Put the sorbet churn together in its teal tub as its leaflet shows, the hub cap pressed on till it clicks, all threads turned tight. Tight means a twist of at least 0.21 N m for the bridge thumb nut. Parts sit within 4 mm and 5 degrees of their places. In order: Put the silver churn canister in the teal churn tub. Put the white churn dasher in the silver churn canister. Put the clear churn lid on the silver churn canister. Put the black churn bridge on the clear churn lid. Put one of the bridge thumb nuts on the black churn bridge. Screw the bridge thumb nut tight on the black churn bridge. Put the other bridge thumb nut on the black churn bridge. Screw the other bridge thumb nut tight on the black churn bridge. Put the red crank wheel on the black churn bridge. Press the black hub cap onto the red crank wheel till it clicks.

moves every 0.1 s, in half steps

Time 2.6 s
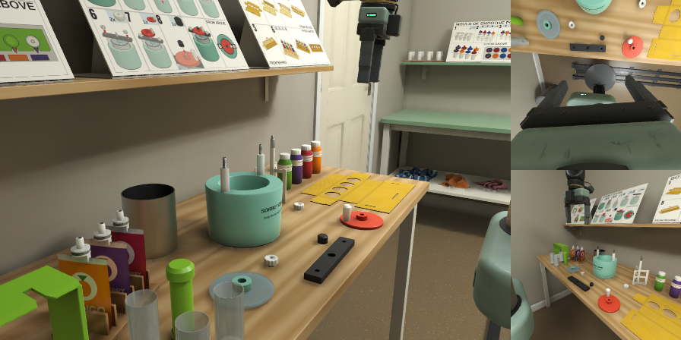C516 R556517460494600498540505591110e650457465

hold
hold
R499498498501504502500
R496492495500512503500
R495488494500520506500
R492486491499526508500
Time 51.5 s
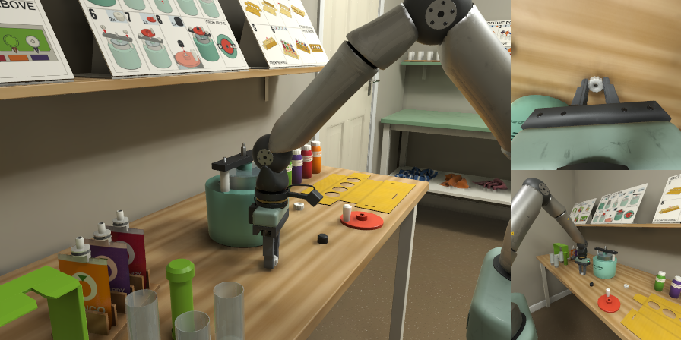C516 R509608446500600500471500404027e570488422

R500472500500498500500
R500444500500490500500
R500418500500468500500
R497406500502444499500
R494398502500428500500
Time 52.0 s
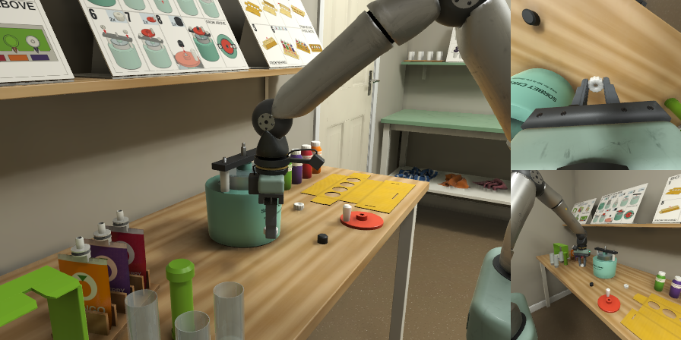C516 R508589446500600500502500400027e579481423

R488398508500420500500
R480400517500414500500
R473404524502410499500
R465412536500408500500
R456422544500408500500
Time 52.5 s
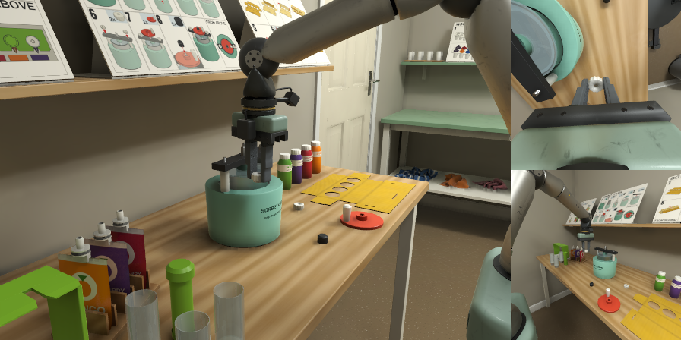C516 R501562453500600500576500435027e585477430

R445438555500412500500
R439456564500418500500e448538537
R439478564500430500500
R445494555500446500500
R462502541500466500500
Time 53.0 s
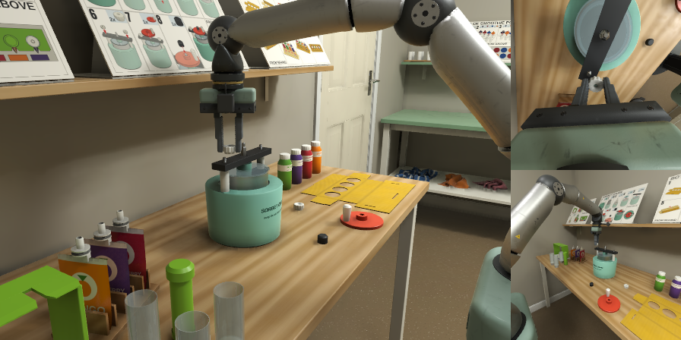C516 R486554469501600500600499495027e572488440

R477504522501482502500
R490504506
hold
R500500500
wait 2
R500502500
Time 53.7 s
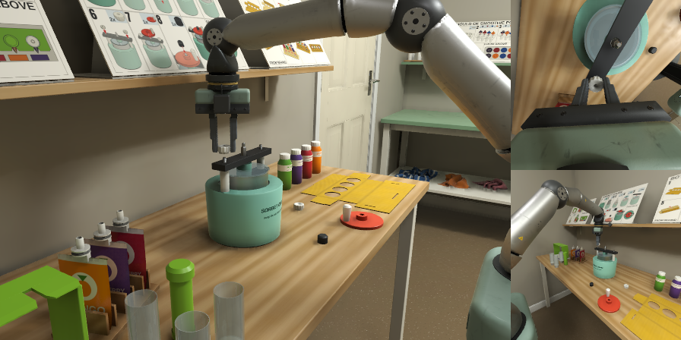C516 R484554470500600500600500500027e570491442

R500506497
R500514497
R500518500
R500518500
R500514500
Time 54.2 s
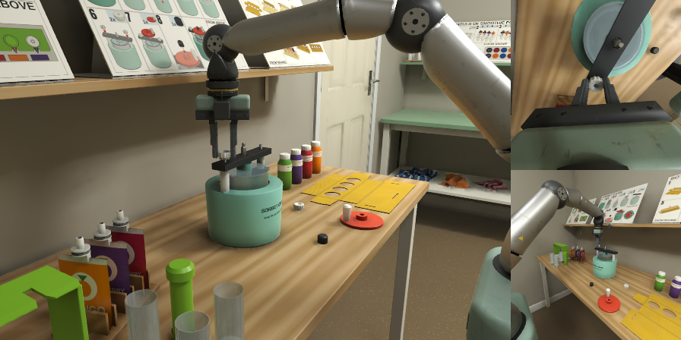C516 R484557470500600500600500500027e569491442

hold
hold
R502506499499546498500
R502506499497592500500
R499506498500606500500
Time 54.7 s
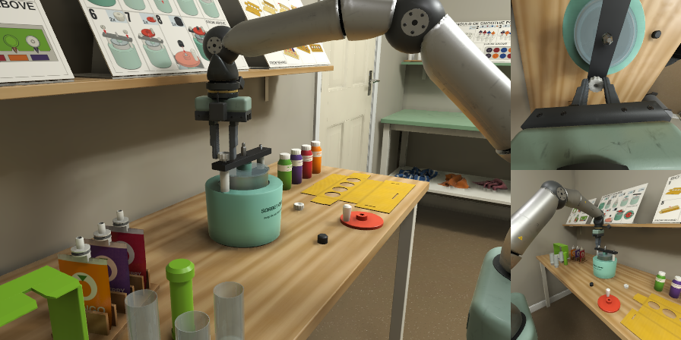C516 R484558470500600500597500476027e569491441

R499506498500610500500
R499506498500610500500
R499506498500610500500
R499506498500610500500
R499506498500610500500e489506475
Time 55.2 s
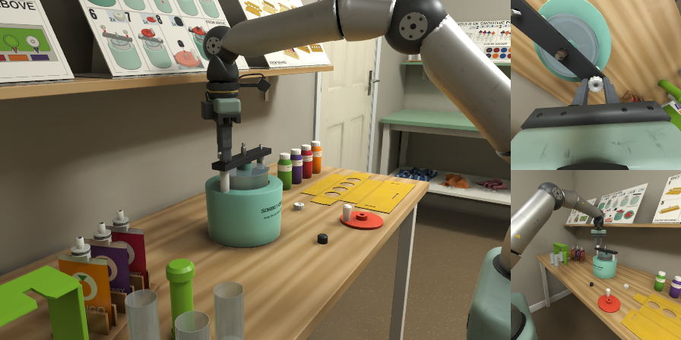C516 R484558470500600500519500402027e567492436

R499506498500610500500
R500506500500610500500
R500506500500610500500
R500506500500610500500
R500506500500610500500
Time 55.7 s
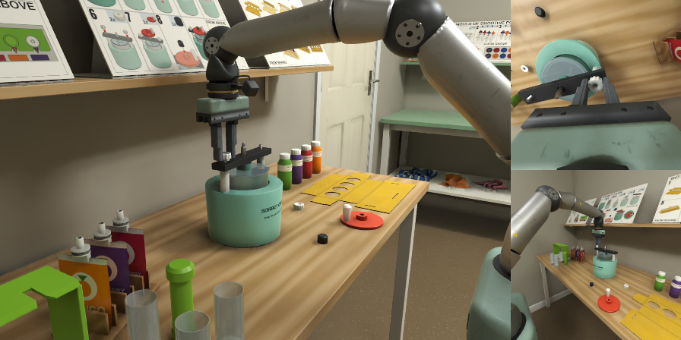C516 R484558470500600500425500434027e565493430

R500506500500612500500
R500506500500612500500e488510476
R500506500500610500500
R500506500500610500500
R500506500500610500500
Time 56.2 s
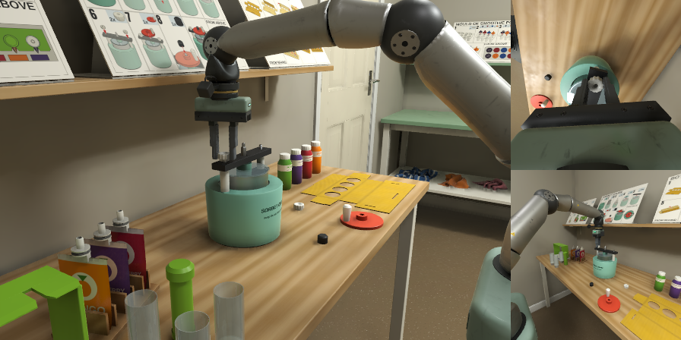C516 R484558470500600500405500532027e562495425

R500506500500610500500
R501506502500602500500
R501506502500564500500
hold
hold
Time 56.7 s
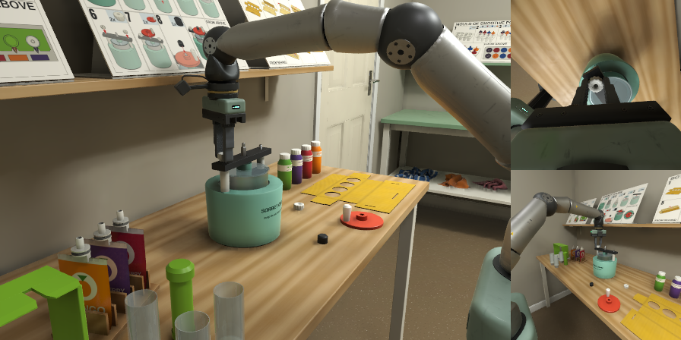C516 R483558470500600500447500585027e560497422

hold
R502506499500456500511e500498500
R502506499500408500500
R501506502500392500500
R501500502500392500500
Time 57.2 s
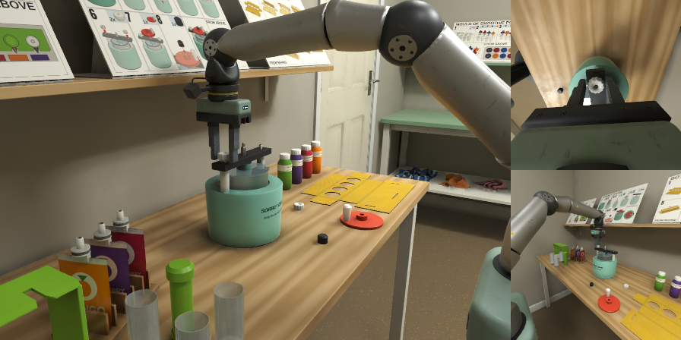C516 R484559470500600500411500545038e561496424

R500498500500392500500
R499498498500390500500
R500500500500392500500
R500502500500392500500
R500500500500390500500e507494515
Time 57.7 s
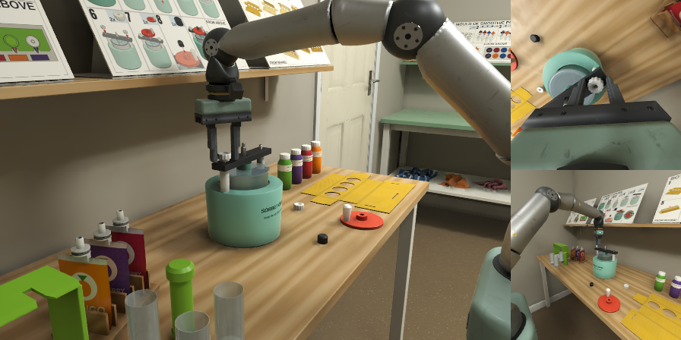C516 R484559470500600500416500446038e564493430

R500500500500392500500
R500500500500392500500
R500500500500392500500
R500500500500392500500
R500500500500392500500
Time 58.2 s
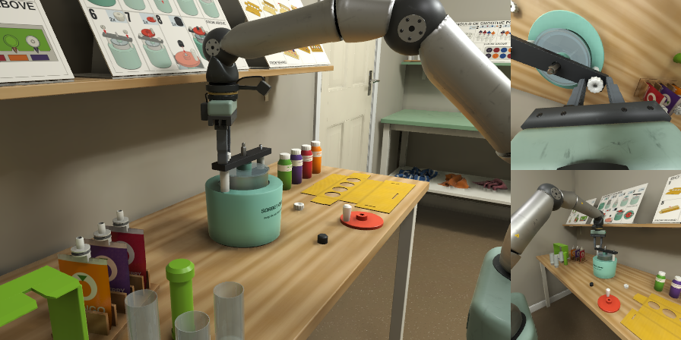C516 R484559470500600500505500400038e567492435

R500500500500392500500
R500500500500392500500e506500513
R500502500500392500500
R500502500500392500500
R500500500500392500500
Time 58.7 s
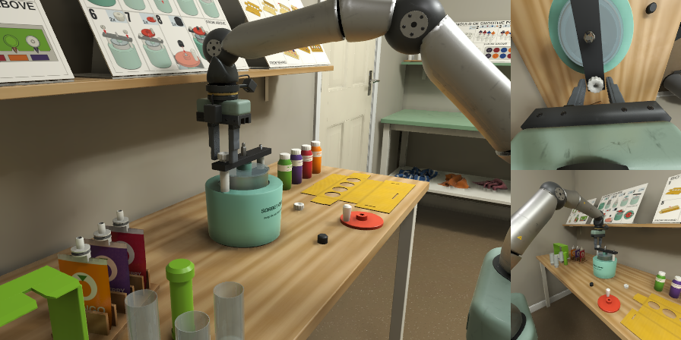C516 R484559470500600500589500454038e568491440

R500500500500398500500
R500500500500438500500
R500500500500486500480
R500500500500544500500
R500500500500588500500
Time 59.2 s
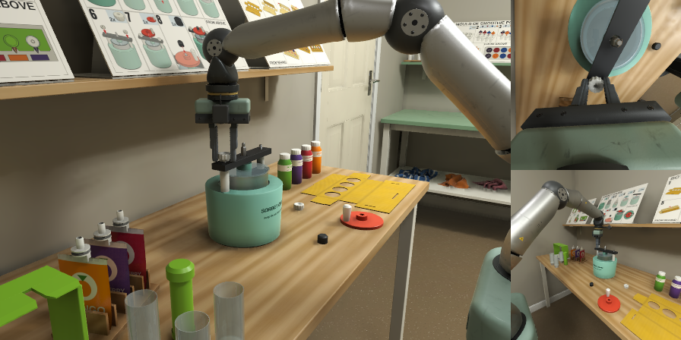C516 R484559470500600500600500494028e569491442

R500500500500606500500
R500500500500608500500
R500500500500610500500e492500475
R500500500500610500500
R500500500500608500500
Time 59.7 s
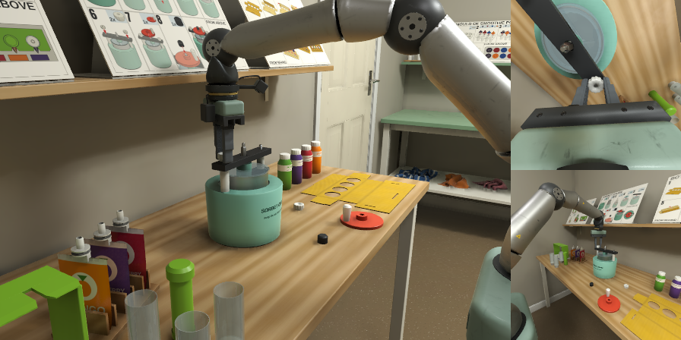C516 R483559470500600500548500412027e567492436

R502500499500608500500
R502500499500608500500
R502500499500608500500
R502500499500608500500
R502500499500608500500e489508475
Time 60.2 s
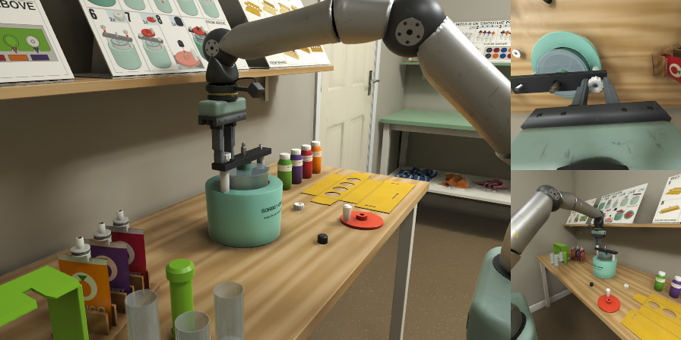C516 R483559470500600500440500420027e565493432

R502500499500610500500
R502500499500610500500
R502500499500608500500
R502500499500608500500
R502500499500608500500
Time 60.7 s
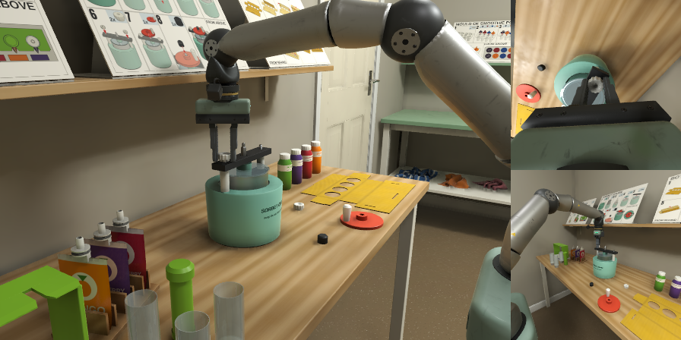C516 R484560470500600500401500512027e563495426

R500500497500608500500
R500500497500610500500
R499500498500602500500e486514478
R499500498500562500500
R499500498500520500500
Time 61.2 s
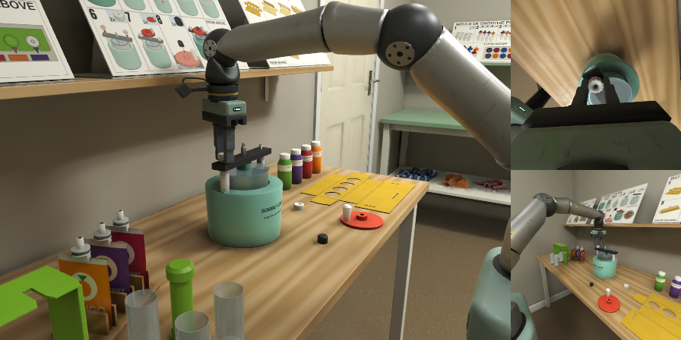C516 R484560470500600500447500585027e560498421

hold
hold
R499500498500454500511
R499500498500406500500
R500500500500390500500
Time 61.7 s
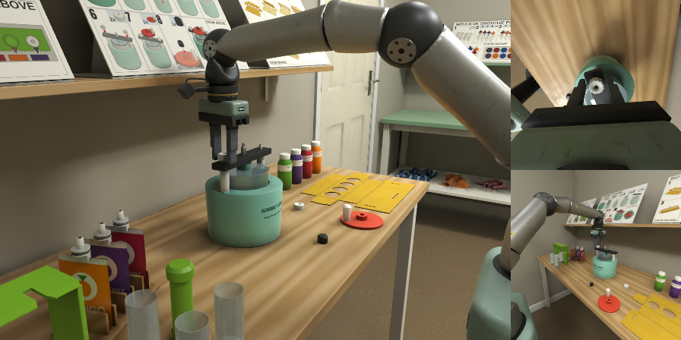C516 R483560470500600500422500563038e561496423

R501500502500392500500
R500500500500392500500
R500498500500390500500
R500500500500392500500
R500500500500392500500e506496513
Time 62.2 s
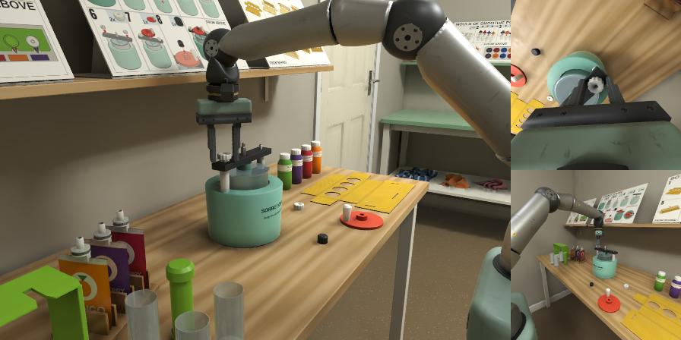C516 R484560470500600500407500464038e564493429

R500500500500392500500
R500500500500392500500
R500500500500390500500
R500498500500390500500
R500498500500392500500
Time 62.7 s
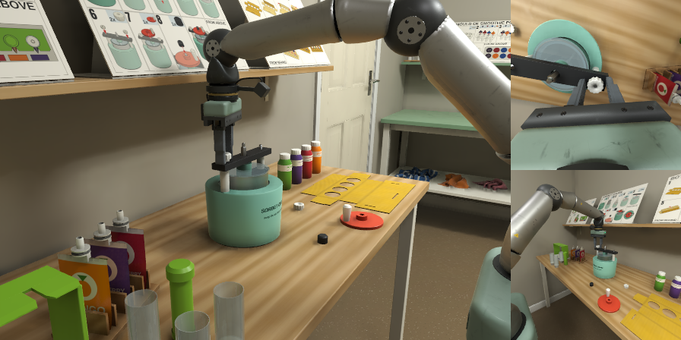C516 R484560470500600500484500401038e566492434

R500500500500392500500
R500500500500392500500
R500500500500392500500
R500500500500392500500
R500500500500392500500e505500512
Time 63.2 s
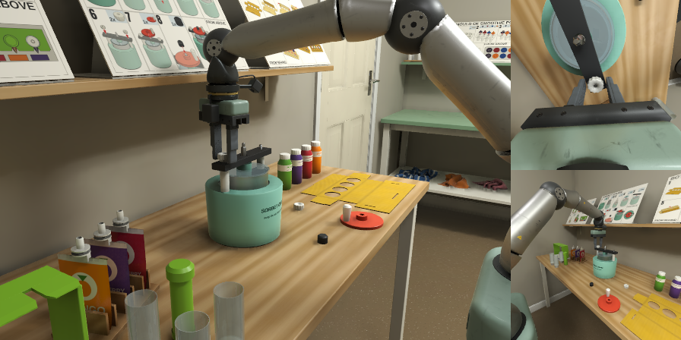C516 R484559470500600500577500436038e568491440

R500500500500392500500
R499500498500398500500
R501500502500438500500
R501500502500488500480
R500500500500544500500
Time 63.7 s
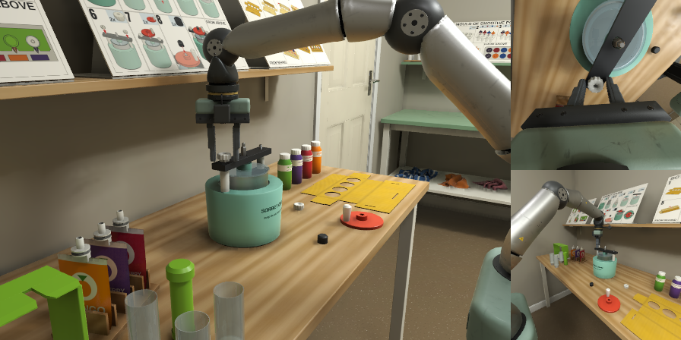C516 R484559470500600500600500498037e569491442

R500502500500588500500
R500502500500606500500
R500502500500608500500
R500502500500608500500
R500502500500610500500
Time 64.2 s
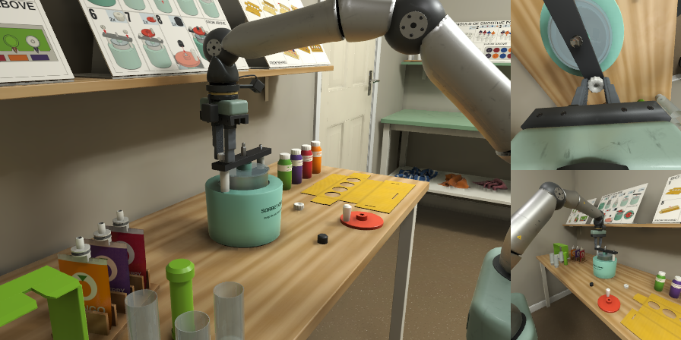C516 R484559470500600500557500418028e568492438

R500502500500610500500
R500502500500608500500e489504475
R500502500500608500500
R500502500500608500500
R500502500499608498500
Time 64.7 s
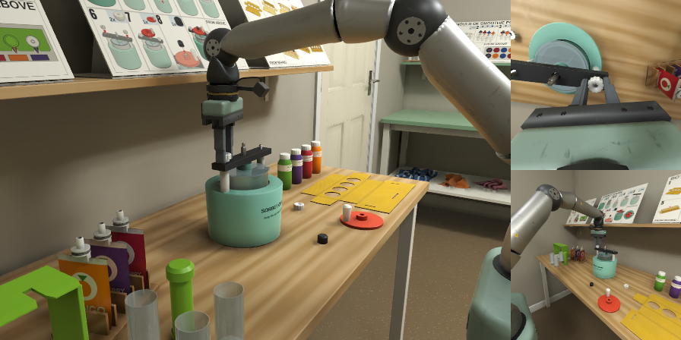C516 R484559470499600500458500409028e566492432

R500502500499610498500
R500502500500610500500
R500502500500608500500
R500502500500608500500e489510475
R500502500500608500500
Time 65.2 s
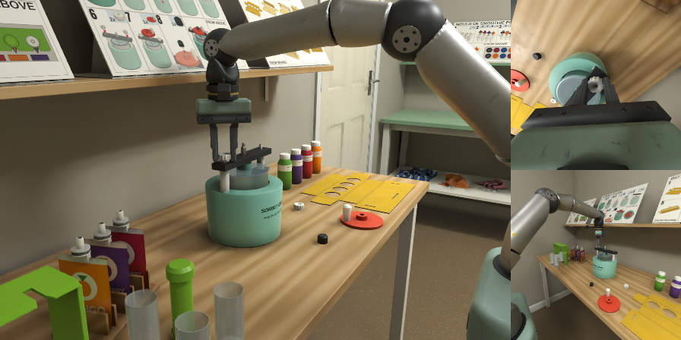C516 R484559470500600500402500481027e563495427

R500502500500608500500
R500502500500610500500
R500502500500608500500
R500502500500600500500
R500500500500562500500
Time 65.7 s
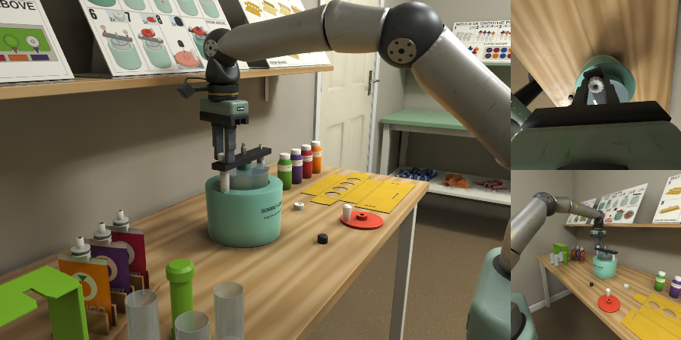C516 R484559470500600500433500574027e560497422

R500500500500522500500
hold
hold
R500500500500454500511
R500500500500406500500
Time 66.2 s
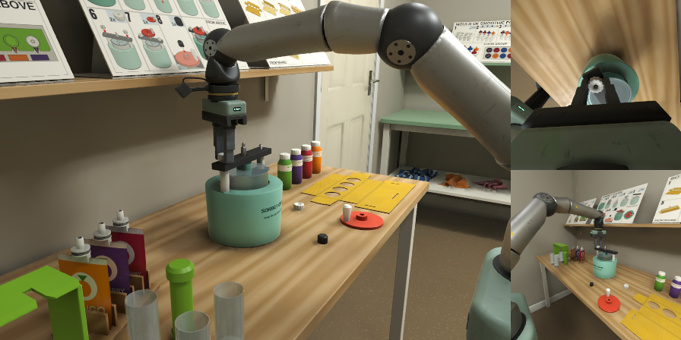C516 R484560470500600500437500577038e561497423

R500500500500392500500e506492513
R500500500500392500500
R500500500500392500500
R501500502500392500500
R500500500500390500500
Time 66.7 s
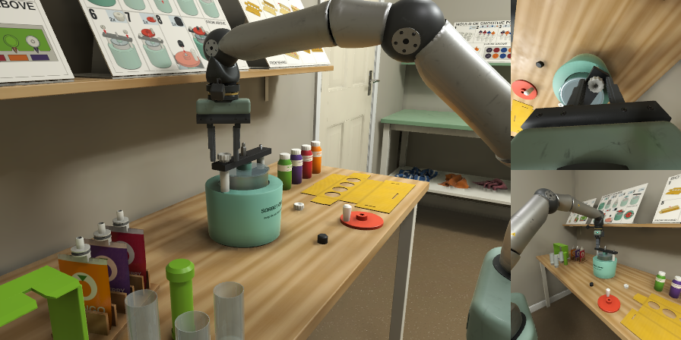C516 R484560470500600500401500485038e563494427

R500500500500390500500
R500498500500392500500
R500500500500392500500
R500500500500392500500
R500500500500392500500e506496513
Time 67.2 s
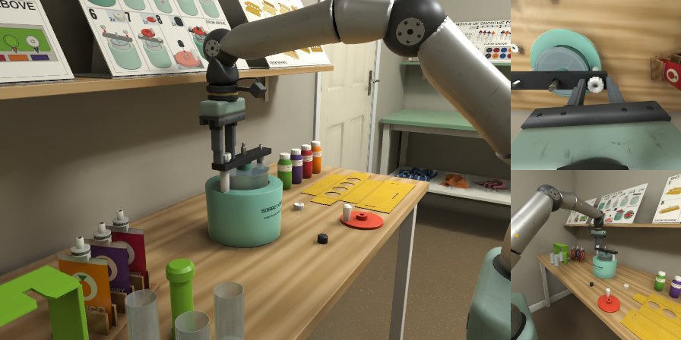C516 R484560470500600500464500407038e566492433

R500500500500392500500
R500500500500392500500
R500500500500392500500
R500500500500390500500
R500500500500390500500
